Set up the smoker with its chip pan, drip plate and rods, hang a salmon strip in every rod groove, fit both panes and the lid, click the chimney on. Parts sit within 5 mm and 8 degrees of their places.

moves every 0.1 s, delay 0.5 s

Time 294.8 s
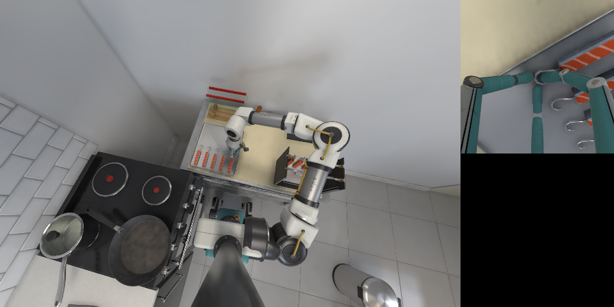C569 R501718336500600500404500471013t500487699i511507699m489507699e579614306

Ri496497500m504497500
Ri500499500m500499500
Rt500506499i496498498m504498498
Rt500509498i494497497m506497497
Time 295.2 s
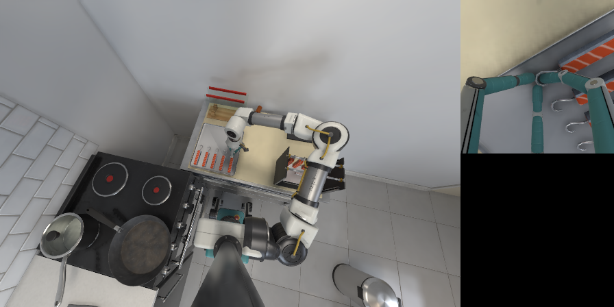C569 R501719336500600500404500471007t500490700i508505699m491506699e579615306

hold
Rt500504498i493496497m506497497
Rt500504498i495497498m505497498
Rt500504499
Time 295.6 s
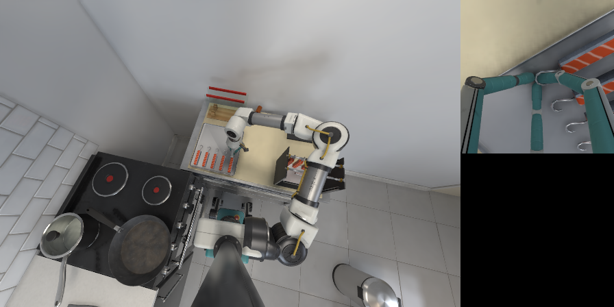C569 R501719336500600500404500471006t500489700i507503700m492504700e579615306

Ri497498499
hold
hold
R498488497t500500501i503501502m499500502
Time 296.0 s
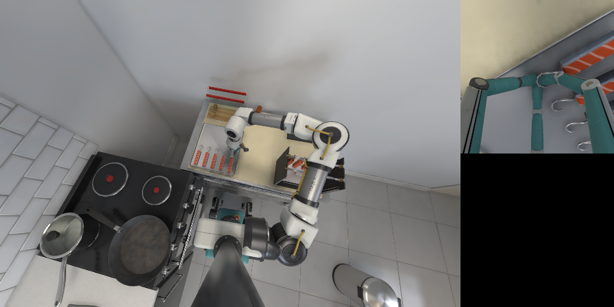C569 R501719336500600500404500471000t500494698i503502698m495503698e579615306

R498475494t500503501m501499502
R497459490t500504500i503500501m502498501
R496449486t500504498i495496498m505497498
R494443479t500507497i490493497m509495496
R492441471e504467479
R491443463e503467478
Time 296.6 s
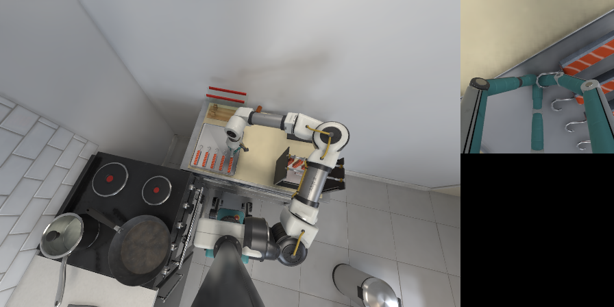C569 R501717336500600500404500471000t500493700i504504699m495503699e579615306

R490447459i493496497
R490458462
R492469468t500505498i494498497m506496497
R495481479
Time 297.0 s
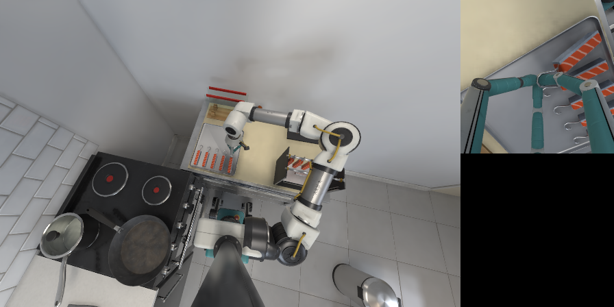C569 R500702332500600500404500471000t500495699i503502699m496503700e580608302

Rm507495497
Rt500504499m507495497
hold
R498499499
